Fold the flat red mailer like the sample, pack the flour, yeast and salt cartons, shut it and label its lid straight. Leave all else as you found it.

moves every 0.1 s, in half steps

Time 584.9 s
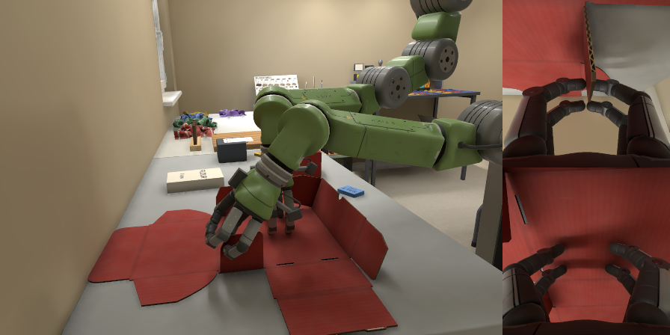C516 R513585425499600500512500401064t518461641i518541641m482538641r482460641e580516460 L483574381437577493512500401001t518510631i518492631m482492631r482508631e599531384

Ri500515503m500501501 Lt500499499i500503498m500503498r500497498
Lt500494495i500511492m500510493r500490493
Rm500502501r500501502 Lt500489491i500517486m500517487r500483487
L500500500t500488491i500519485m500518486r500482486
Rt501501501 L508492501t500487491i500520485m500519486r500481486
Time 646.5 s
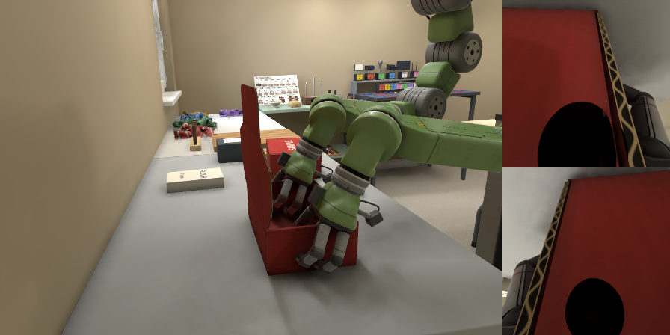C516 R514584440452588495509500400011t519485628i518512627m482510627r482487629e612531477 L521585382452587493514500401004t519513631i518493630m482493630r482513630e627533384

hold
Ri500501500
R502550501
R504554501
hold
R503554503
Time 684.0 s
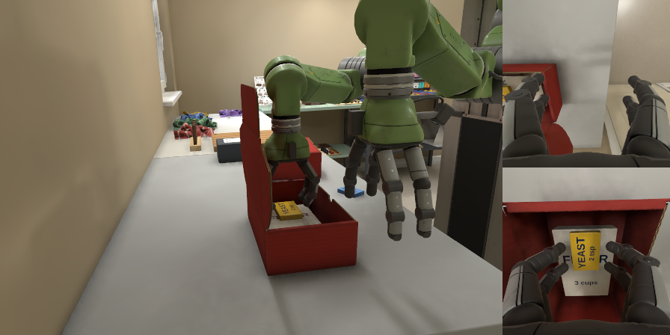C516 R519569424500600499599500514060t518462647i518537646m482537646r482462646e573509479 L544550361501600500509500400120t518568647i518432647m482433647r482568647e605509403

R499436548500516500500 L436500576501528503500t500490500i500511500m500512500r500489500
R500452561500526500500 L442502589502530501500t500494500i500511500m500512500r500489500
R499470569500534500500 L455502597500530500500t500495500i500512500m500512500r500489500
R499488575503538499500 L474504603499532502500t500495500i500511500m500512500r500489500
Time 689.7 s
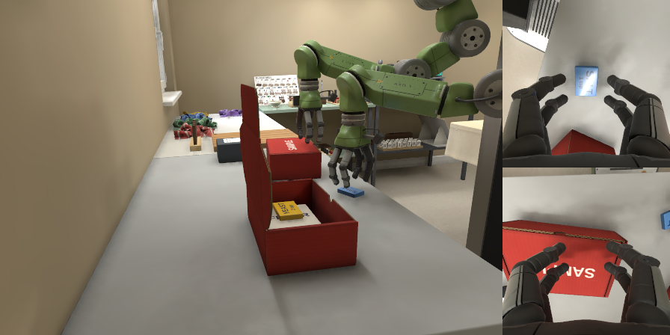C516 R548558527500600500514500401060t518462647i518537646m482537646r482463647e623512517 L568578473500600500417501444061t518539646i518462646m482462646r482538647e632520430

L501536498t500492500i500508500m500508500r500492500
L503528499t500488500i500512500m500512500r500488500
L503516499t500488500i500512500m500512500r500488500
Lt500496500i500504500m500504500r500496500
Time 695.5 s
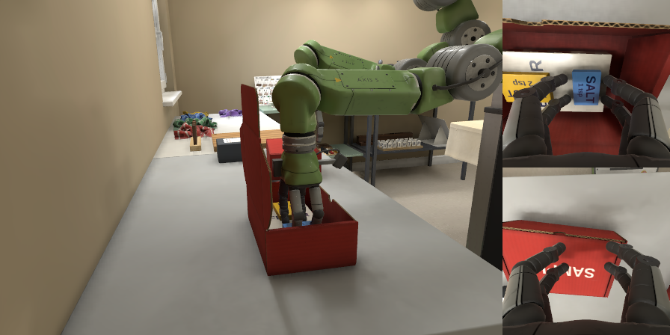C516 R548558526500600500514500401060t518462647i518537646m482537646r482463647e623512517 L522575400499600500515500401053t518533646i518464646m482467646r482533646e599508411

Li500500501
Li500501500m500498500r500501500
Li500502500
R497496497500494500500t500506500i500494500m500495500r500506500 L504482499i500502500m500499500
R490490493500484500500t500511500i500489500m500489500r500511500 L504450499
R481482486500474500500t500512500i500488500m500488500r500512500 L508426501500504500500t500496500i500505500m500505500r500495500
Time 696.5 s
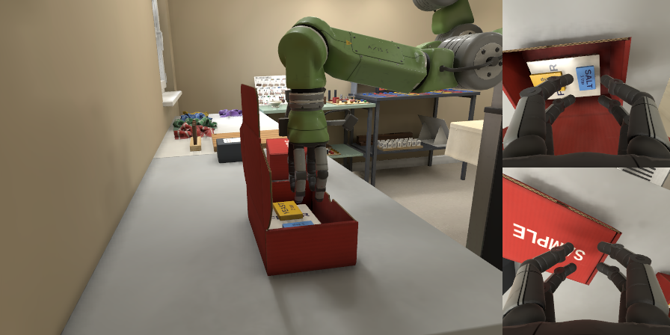C516 R540552521501600500546500411033t518475646i518524646m482524646r482476646e616507517 L526556400500600500498500400038t518528646i518473646m482475646r482527646e602503411

R471476480497462501500t500500501i500500501m500500501r500500501 L512472502501538498500t500496500i500503500
R471476480499462502500t500501500i500498500m500499500r500502500 L515474500501540498500i500504499m500505499r500496499
R473476481500462500500t500505499i500493499m500493499r500507499 L516474501500540500500i500501500m500501500r500499500
R473476481500462500500t500501500i500500501m500500501r500499500 L516474501500538500500t500498499i500504499m500503499r500496499
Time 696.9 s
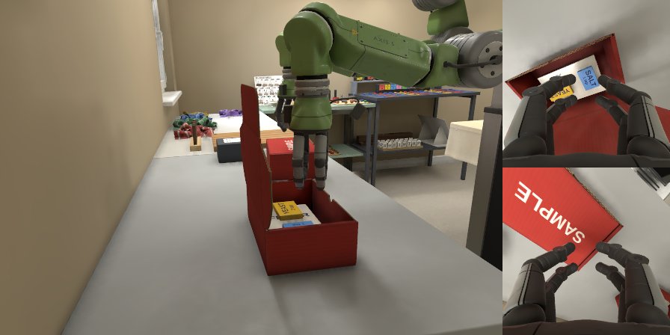C516 R534547517502600500569499428027t518478646i518521646m482521646r482480646e609502516 L528551400500600500470500405032t518524646i518477646m482478646r482524646e603503411

R473476481499462502500i500502501r500498501 L518474502501538498500t500494498i500508498m500507498r500492498
R470476482499462502500i500504501r500496501 L518474502501540498500t500499500i500501500m500501500r500499500
R470476482498464499500m500502500 L520476502501538498500t500501501i500497501m500497501r500503501
R471476480498462499500 L518474502500538500500
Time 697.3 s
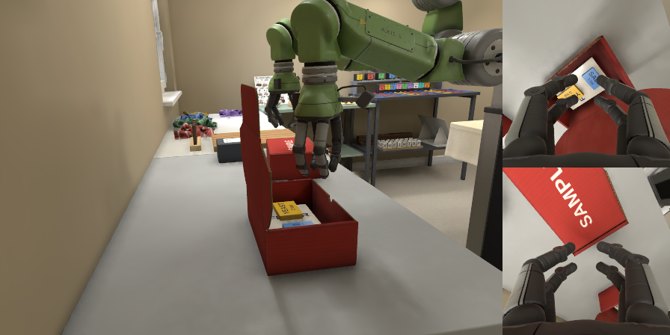C516 R527543513502600500586498449031t518477646i518524647m482524647r482476647e602497515 L532546401500600500445501417028t518523646i518478646m482479646r482522646e606502411

R473476481500462500500 L518474502500538500500
R473476481499462502500 L520476502501540498500
R473476481499464502500e482490496 L522476503501540498500e510484501
R471476480499464502500e483500495 L520474502503538499500e512476502
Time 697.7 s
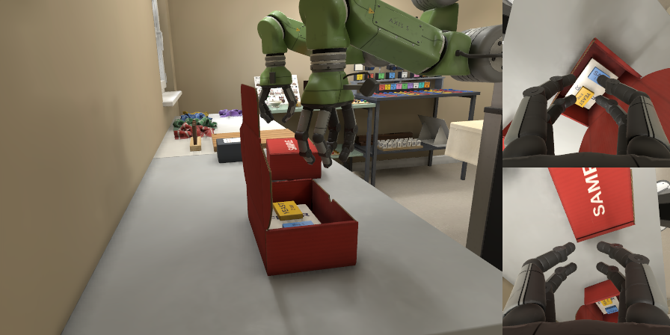C516 R520538509501600500597499475032t518477646i518524647m482524647r482476647e596493514 L535541401501600500423501436031t518523646i518477646m482477646r482524646e608500412

R471476480500462500500 L520474502501538498500
R471476480501462498500 L520478502500538500500
R471476480500462500500 L518476504500538500500
R474478481497466501500 L520476502501538498500
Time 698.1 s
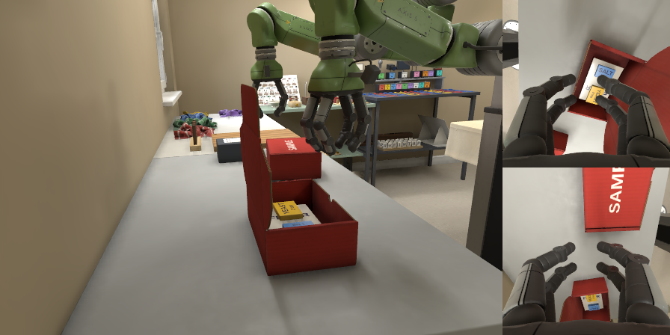C516 R514533505502600500600498502032t518477646i518524647m482524647r482476647e588488512 L539536402501600500408501460031t518523646i518477646m482477646r482524646e611498412

R480482485497470501500 L520474502501538498500
R486486491500480500500 L520476502501536498500
R495492496 L516478501500532500500
Re503482499 L512486502500522500500e512470502
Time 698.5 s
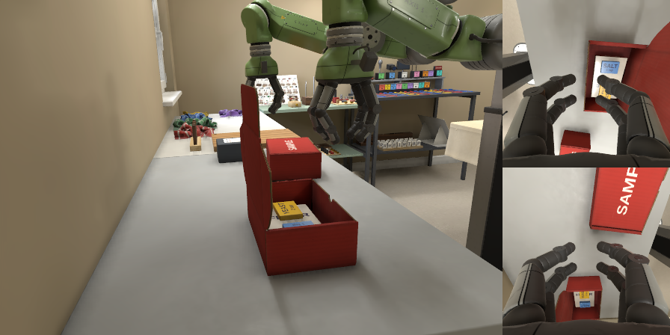C516 R511531503503600500599497514032t518477646i518524647m482524647r482476647e585485511 L543532402501600500401501484031t518523646i518477646m482477646r482524646e614495412

R502498501499500502500
hold
hold
hold
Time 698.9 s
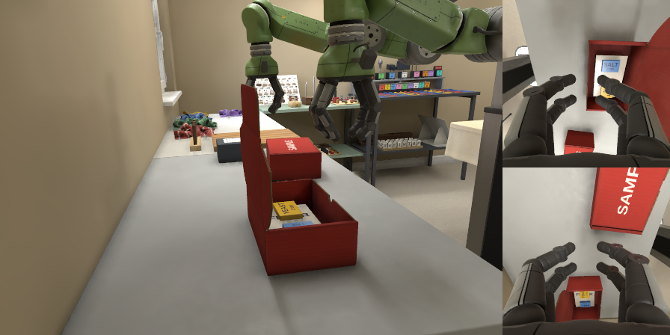C516 R511531503502600500599498514032t518477646i518524647m482524647r482476647e585484511 L543531402502600500401502486031t518523646i518477646m482477646r482524646e615492413

hold
hold
R506498502
hold
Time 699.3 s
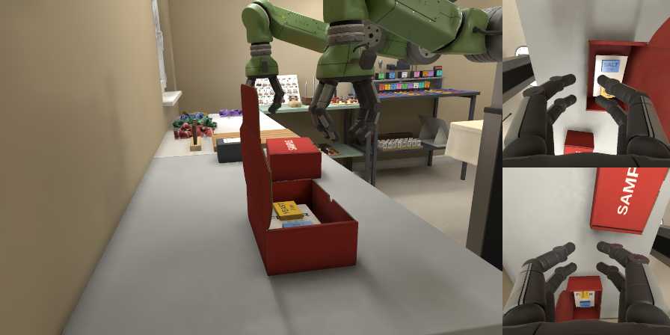C516 R511531503502600500599498514032t518477646i518524647m482524647r482476647e585484511 L543531402502600500401502486031t518523646i518477646m482477646r482524646e615492413

hold
hold
B500501500
B504507500
B511518500
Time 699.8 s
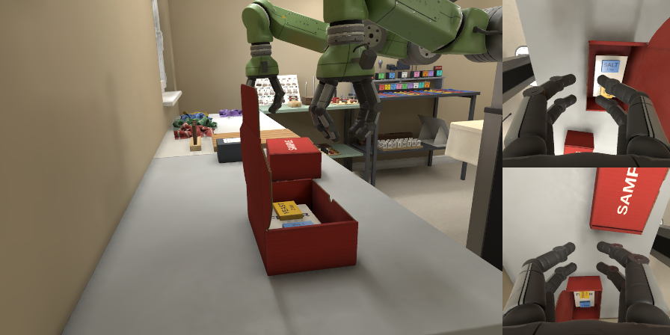C516 R511531503502600500599498514032t518477646i518524647m482524647r482476647e585484510 L543531402502600500401501486031t518523646i518477646m482477646r482524646e615492412

B518531500
B525542499
Re500490500 Le498502499 B529550499
B531553500
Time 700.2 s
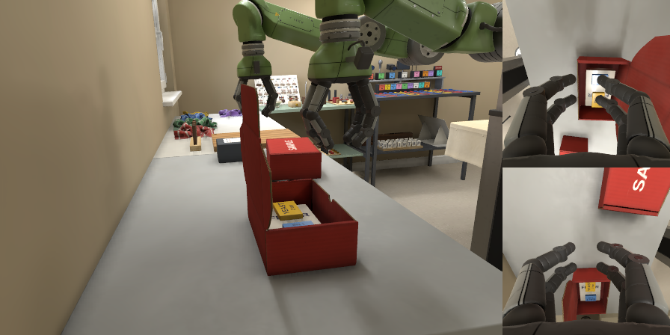C516 R504531486502600500599498514032t518477646i518524647m482524647r482476647e578483492 L535531384502600500401501486031t518523646i518477646m482477646r482524646e607492394

B530552500
B528547500
B523538499
B516527500
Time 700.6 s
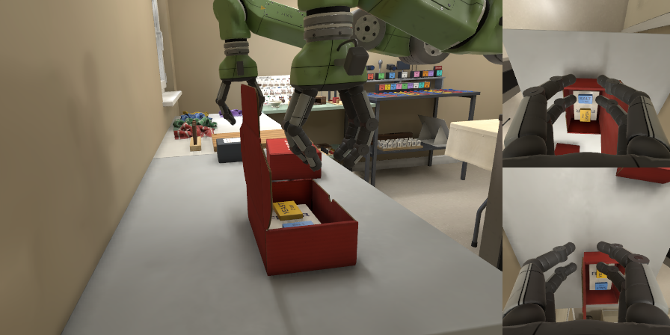C516 R494531463502600501599498514032t518477646i518524647m482524647r482476647e570483471 L526532361502600501401502486031t518523646i518477646m482477646r482524646e598492373

B508514500
hold
R506498508
hold
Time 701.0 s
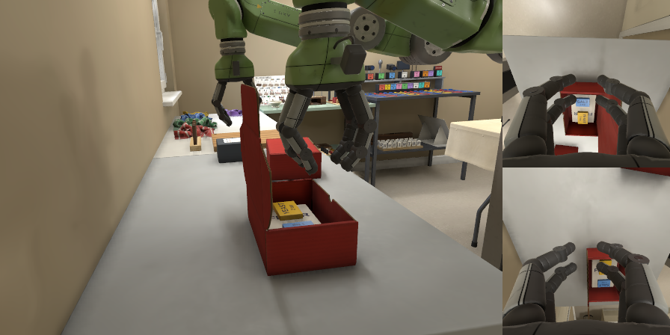C516 R493531461502600500599498514032t518477646i518524647m482524647r482476647e568483468 L525531359502600500401502486031t518523646i518477646m482477646r482524646e597492370

hold
hold
hold
hold
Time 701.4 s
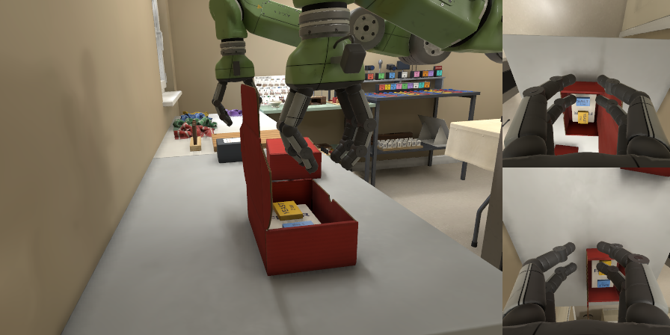C516 R493531460502600500599498514032t518477646i518524647m482524647r482476647e568483468 L525531359502600500401502486031t518523646i518477646m482477646r482524646e597492369

hold
hold
hold
R501496503 L484498499
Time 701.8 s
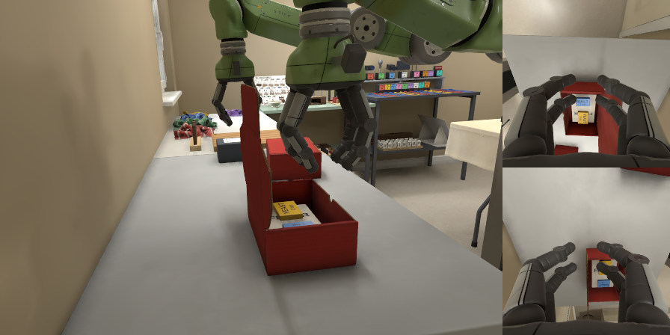C516 R493531461502600500599498514032t518477646i518524647m482524647r482476647e568483467 L525531359502600500401502486031t518523646i518477646m482477646r482524646e597492369

R497494501 L462498494
R498494499e494498500 L444496491e446474493
R500498500e496498499 L435494492
Re498500499 L441494494e444472493
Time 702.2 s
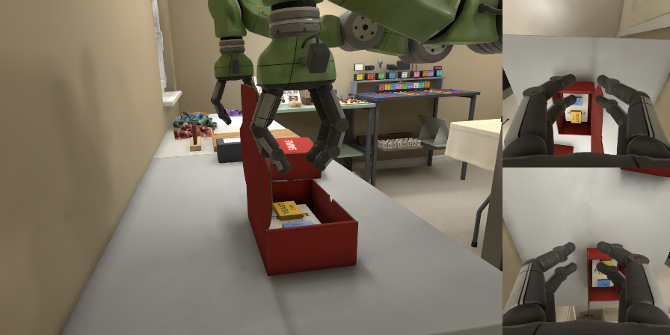C516 R493530461502600500599498514032t518477646i518524647m482524647r482476647e567482468 L514531357502600500401502486031t518523646i518477646m482477646r482524646e587488368

L458496495
L478494497499500502500
hold
hold
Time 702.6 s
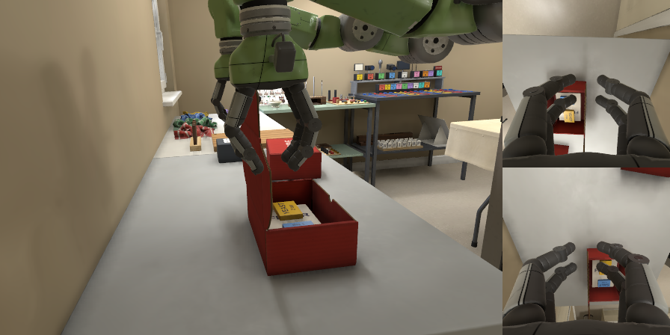C516 R493530461502600500599498514032t518477646i518524647m482524647r482476647e568482468 L507530357502600500401502486031t518523646i518477646m482477646r482524646e581485367

hold
R507504490t500502500i500497500m500497500r500503500 L502508507499504502500t500498500i500502500m500502500r500498500
R510512480t500503500i500495499m500495499r500505499 L501516515499506502500i500504499m500503499r500496499
R513522464t500510497i500484495m500484495r500516495 L500524532t500490497i500514496m500514496r500485496
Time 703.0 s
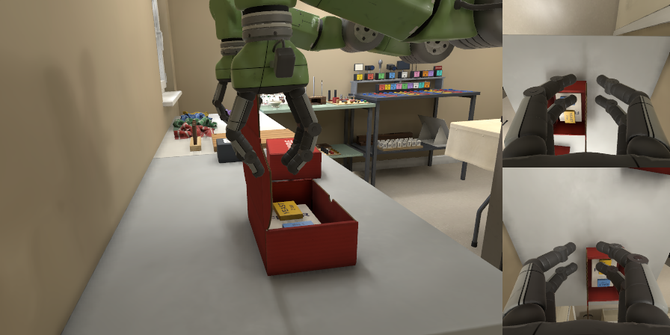C516 R494532459502600500599498514028t518478646i518522647m482522646r482478647e568483467 L507532358501600500401501488028t518522646i518478646m482478646r482522646e582487368

R513530452t500504500i500496500m500496500r500504500 L498530546t500497500i500503500m500503500r500496500
R511532453t500503501i500497501m500498501r500502501 L497532549t500497500i500502501m500502501r500498501
R508526461t500501502i500500503m500500503r500500503 L498526539t500499501i500500502m500500502r500500502
R506514475t500504501i500497501m500497501r500503501 L498516525502500501500t500497501i500502501m500502501r500497501
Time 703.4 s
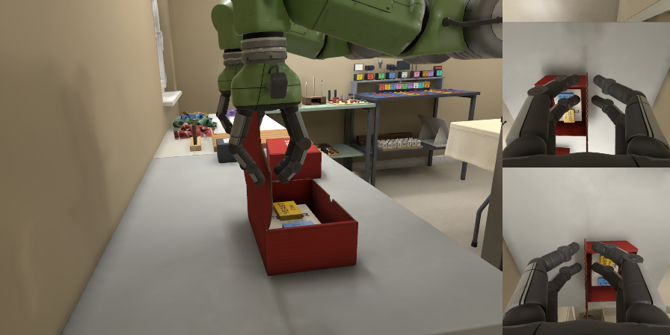C516 R495538449502600500599498514016t518483647i518516647m482516646r482484646e569488463 L507538367501600500401501489018t518517646i518483646m482483646r482517646e582490372

R506506489t500505500i500495500m500496500r500505500 L500506513t500497501i500504501m500503501
Rt500506500i500494500m500495500r500506500 Lt500496500i500504500m500504500r500495500
Rt500506500i500494500m500495500r500505500 Lt500495500i500505500m500504500r500495500
Rt500505500i500494500m500495500r500505500 Lt500495500i500505500m500505500r500495500
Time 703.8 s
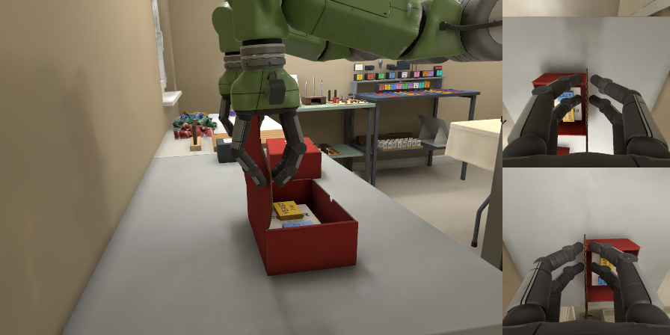C516 R496539448502600500599498514004t518490647i518510647m482511647r482490647e570488463 L506539369501600500401501489009t518512646i518488647m482487646r482512647e582491372

R502498501t500506500i500494500m500495500r500506500 Lt500496500i500505500m500504500r500495500
Rt500501500i500499500m500495500r500503500 Lt500495500i500505500m500505500r500495500
Rt500508496i500488494m500490495r500511495 Lt500495500i500505500m500505500r500498500
Rt500516491i500475486m500478487r500522487 Li500500499m500505500r500500499
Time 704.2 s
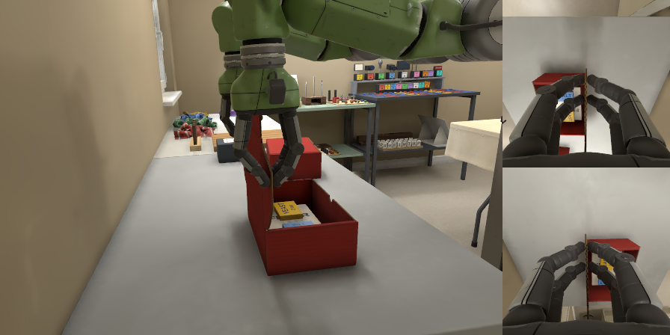C516 R496539448502600500599498514000t518492647i518508648m482508647r482492647e570488463 L506539369501600500401501488000t518507647i518491647m482491647r482508647e582491372

Rt500524485i500466477m500468478r500532478 Lt500496498i500508496m500506497r500492496
Rt500523486m500469480 Lt500487493i500521489m500519490r500479489
Rt500522487 Lt500480487i500532481m500529481r500469481
Rr500530480 Lt500478487i500533479m500531480r500467480
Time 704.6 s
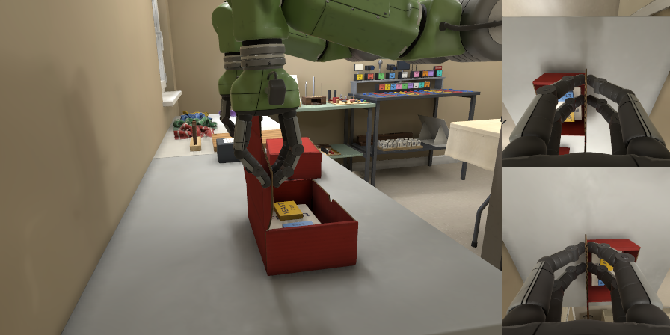C516 R496539448502600500599498514000t518494646i518507646m482507646r482494646e570488463 L506539369501600500401501488000t518505646i518493646m482493646r482506646e582491372

Lr500468480
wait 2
R508496501500514500500 L506498502500492500500
R515496500500530500500 L510498501500484500500
R519498500501538503500 L514498502500478500500
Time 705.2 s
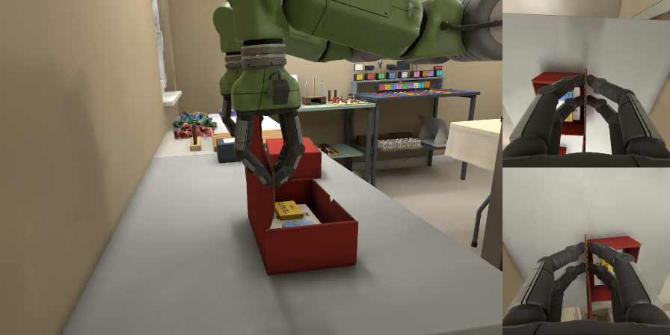C516 R497539448502600500600498504000t518494646i518506646m482507646r482494646e571489463 L507539369501600501401501483000t518505646i518493646m482493646r482506646e583491372

R521496500501538503500 L514498502500476500500
R521498498499538502500 L515498505499472502500
R521498498499538502500 L517498505497466501500
R520498496499538502500 L518498508499462502500
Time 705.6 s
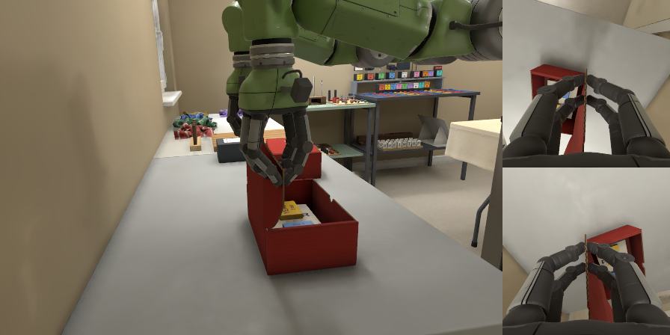C516 R500539448500600500597500476000t518494646i518506646m482507646r482494646e575493463 L510539370500600500407500463000t518506646i518493646m482493646r482505646e586491373

R521498494499538502500 L518498508499462502500t500479487i500532480m500531480r500470481
R521498494499538502500 L518498508499462502500
R521500492499538504500 L518498510499462502500
R521500492499540504500 L519500512501462504500
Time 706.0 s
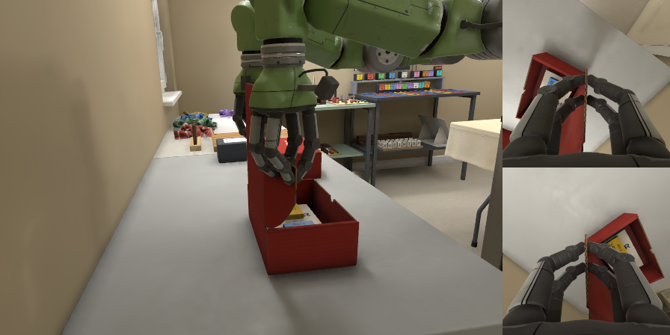C516 R504539447498600500587502451000t518494646i518506646m482507646r482494646e579496463 L513539371499600500421499439000t518506646i518494646m482493646r482506646e590490374

R522500490497538503500 L519500512501462504500
R522500490497538503500 L519498514501460504500
R520500490496538505500 L517500514501460504500
R521502488496538505500 L516500516501462504500e517512505
